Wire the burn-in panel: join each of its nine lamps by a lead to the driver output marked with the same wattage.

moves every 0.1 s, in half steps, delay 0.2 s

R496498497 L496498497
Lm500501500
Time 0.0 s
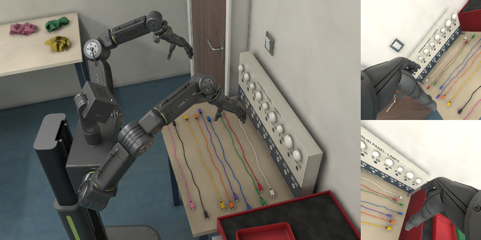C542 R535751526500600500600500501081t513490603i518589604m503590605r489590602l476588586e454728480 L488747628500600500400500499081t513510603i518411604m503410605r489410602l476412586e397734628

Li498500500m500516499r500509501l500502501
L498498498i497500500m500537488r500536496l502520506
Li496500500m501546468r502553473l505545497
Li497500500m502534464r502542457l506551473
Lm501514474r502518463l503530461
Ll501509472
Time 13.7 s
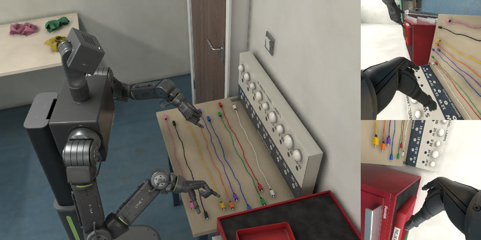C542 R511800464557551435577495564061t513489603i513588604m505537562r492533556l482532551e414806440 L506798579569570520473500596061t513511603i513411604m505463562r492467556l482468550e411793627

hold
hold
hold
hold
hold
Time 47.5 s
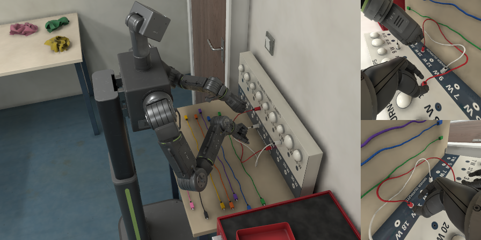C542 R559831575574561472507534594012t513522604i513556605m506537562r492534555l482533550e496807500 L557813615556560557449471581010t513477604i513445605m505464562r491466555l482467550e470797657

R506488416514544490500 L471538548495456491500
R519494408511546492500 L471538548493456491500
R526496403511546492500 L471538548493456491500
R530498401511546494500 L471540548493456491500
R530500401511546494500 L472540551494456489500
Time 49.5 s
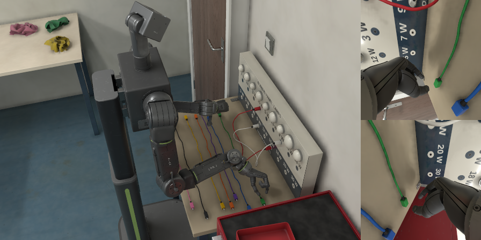C542 R571849514519570431597499525012t513522604i513556605m506537562r492534555l482533550e476811501 L536849651490570570402505482011t513477604i513444605m505464562r492466555l482467550e444811631

hold
R499512496t500502500i500499500 L495510503499504504500t500499500i500501500
R499526490500500502500t500504500i500497500 L493522507501508506500t500497500i500503500
R497536490t500501500i500499500 L493532509501510508500t500499500i500501500
R497536492t500503499i500497499 L493536507501508506500t500497500i500503499
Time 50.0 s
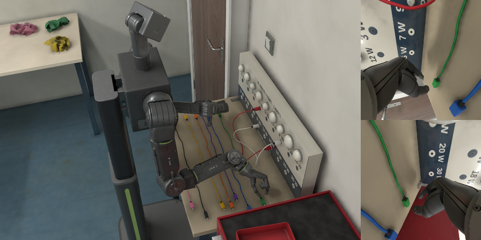C542 R571850514518570431597499525011t513523604i513556605m506537562r492534555l482533550e476811502 L536850652490570570402504483010t513477604i513445605m505464562r492466555l482467550e444811631

R498532498t500499500i499500500 L497534504t500500501i500499500
R500528500i500501501 L498532502500502502500
R500518500i500501501 L500522500t500501500
hold
hold
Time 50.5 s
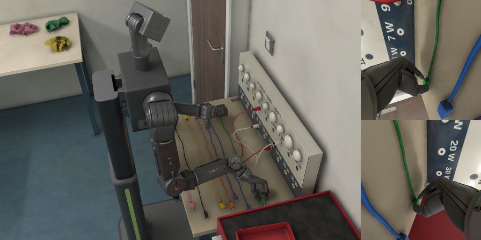C542 R571858513518570430597500524009t513524604i513555606m506537562r492534555l482533550e476811502 L535857653491570571401500487008t513476605i513446605m505464562r492466555l482467550e444811632

Rt500502501i500496500 Lt500497500i500502500
Rt500504501i501494500 Lt500495500i500504500
Rt500505500i501494500 Li500504500
Rt500506500i501493500 Lt500496500i500504500
Rt500505498i500495498 Lt500497499i500503499
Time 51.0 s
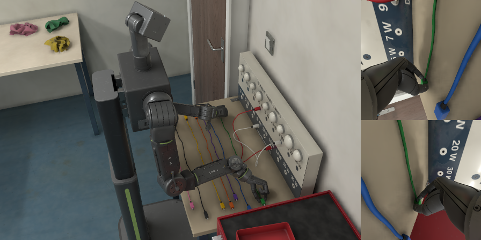C542 R571858512518570430597500524005t513526605i513551606m506537562r492534555l482533550e477811502 L535858653491570571401500487005t513473604i513448605m505464562r492466555l482467550e444811632

Rt500510497i501490496m500500499r500500499l500501499 Lt500492497i501508497m500500498r500500498l500500499
R498500500t501515495i502486494m500500497r500500497l500500498 Lt501488495i502512495m500500497l500500498
Rt502515495 Lt501487496i502512496r500500497l501500498
R498496502t502516495i503486495m500500497r500500497l501500498 L498496498m500500497l501499498
R497486506t502515495m500500497l501501498 L499486494r500500498l501499498
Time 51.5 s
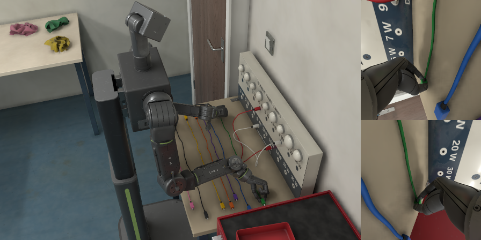C542 R571858512517570430597500524003t512527605i513549606m506537560r492534553l482533548e477811502 L535858653491570571401500487002t513471604i513450605m505463560r492466554l482467548e444811632

R497474510r500500498 L499474490500502500500m500500497r500500498l500500498
R496468514498490502500i501485494m500500497r500500498l500500498 L502468486502508502500r500500498l500500498
R496466516493480503500 L502466484503518505500
R497466518491472505500m500500498r500500498l500500498 L505466482505526507500m500500498r500500498l500500498
R497466520491468505500m500500498r500501498 L505466482507530507500
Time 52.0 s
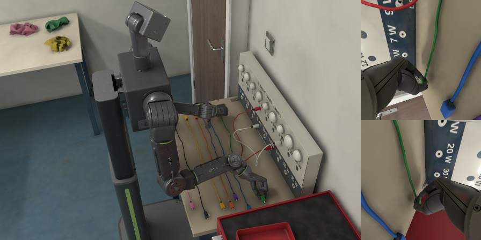C542 R571854514519569431596501527003t513528605i514549606m506537556r492533550l482533545e476811502 L535854651492569572401499489002t513471604i513449605m506463556r492466551l482467545e443811632

R499470518493472505500 L505470482505528507500
R498476516495476503500 L502476486505522505500m500500498r500499498l500499499
L501486492
L500494498502506502500
Rm500501499r500501499l500501499
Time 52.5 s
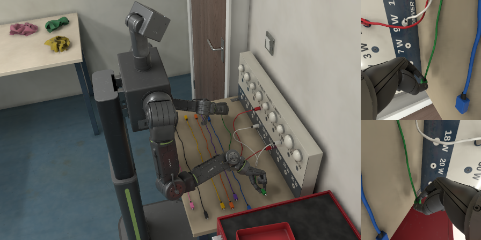C542 R571848518531566432589506546003t513528605i513549606m506537554r492534548l482533544e476809496 L537848648503566575401495508002t513471604i513449605m506463554r492466548l482466543e441809637

L498498500m500499499r499499499l500499500
hold
R498498500498498500500t503517494i503482493r499501499l500501500 L498496498t502485494i503515494m500499500r500499500
R499496506498492502500t504525489i505475488r499501500 L503486490500504500500t503477490i504523489
R502494512495482503500t504527488i505474486 L509472481502510502500t503476489i504524488
R505490521493472505500i506473486 L515452466503520505500t503476489i503525488
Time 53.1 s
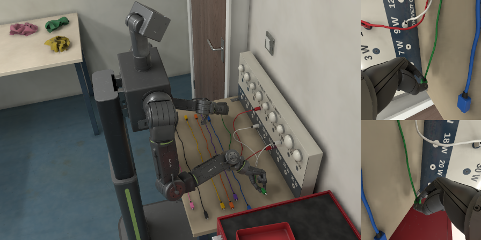C542 R571848518532566432588506547003t513528605i513549606m506538553r492535547l482535543e476809495 L537848648503566575401494510002t513471604i513449605m506462553r491465547l482465543e441809638

R506488525489464506500 L521434453505528507500
R508486529489458506500 L527418439507536509500t504476489e535494521
R508484531489456506500 L532406430508542511500e542498506
R508486531489456506500 L533410426507546507500e539502494
R508486531489456506500 L534420420506546503500e538504487
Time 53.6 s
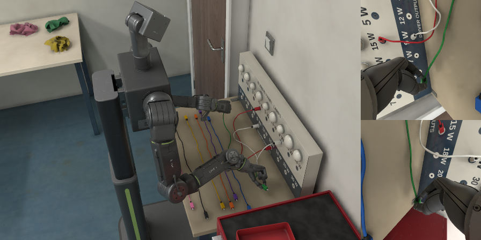C542 R573846523543563436577512563003t513528605i513549605m506538553r491536547l482535543e479807490 L541837640512565575404490524001t511470604i515450605m506462553r492464547l482465543e444809640

R508488529489456508500 L533438412506548501500t506476489i503524488
R510488528489454508500 L534454402506548501500
R511490524489456508500 L536470390508548503500
R511492522489456506500 L539480382508546503500
R511496520489456508500 L540484376507546505500
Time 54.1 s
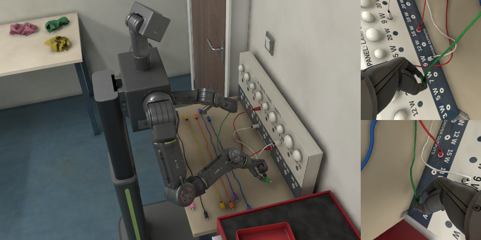C542 R575843530559561447551522583003t513528605i513549605m506538553r491536547l482535543e486803482 L550821622535561571418484555002t512470604i514450605m506462553r492464547l482465543e454809639

R513498520489456508500 L540486374507546507500e581488473
R517502521489456508500 L540486374509546509500e585482470
R521506519489456508500 L540488376509546509500
R526512516491454509500 L541490385510544514500
R527516510491454509500 L545494399513540520500
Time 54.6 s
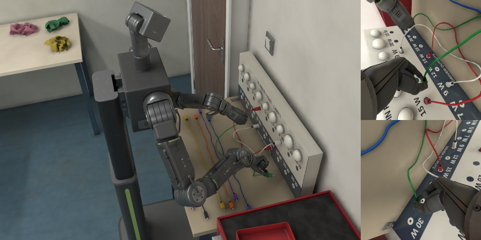C542 R579843535570560463521533592003t513528605i513549605m506538553r491536547l482535543e497796475 L560817596555559559441476578002t513470604i513450605m506462553r492464547l482465543e469807633

R527518506489456506500 L557502427515536522500e596456463
R528518504489458506500 L567512457515530522500e599442486
R528514504491466505500 L569514486510522518500e587440511
R527510506495476505500 L558512504505516511500e570446520
R520504505 L537506511e542466518
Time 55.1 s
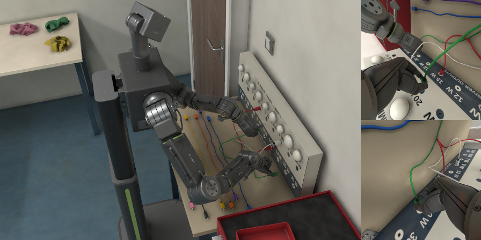C542 R585846538576562482488541591003t513528605i513549605m506538553r491536547l482535543e509787472 L571817576562561549470462587002t513470604i513450605m506462553r492464547l482465543e488800625

R508500503498494502500 L515502508500504502500
hold
hold
L498498502
hold
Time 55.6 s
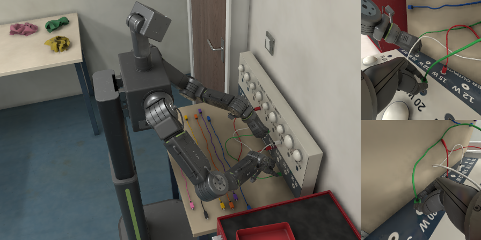C542 R589848539577563489477543587003t513528605i513549605m506538553r491536547l482535543e514784474 L579819576562563546478458588002t513470604i513450605m506462553r492464547l482465543e497793628

hold
R497496504
R497496506 L497498504
hold
hold
